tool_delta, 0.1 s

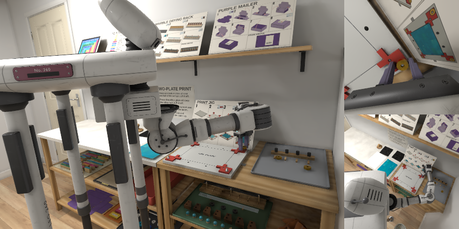R 367 485 1131, 0 100 0, 83 0 56, 38. Base. Camera 1326, -2 23 97, 100 7 0

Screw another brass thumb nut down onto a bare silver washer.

R499500500500500447500 B500500500
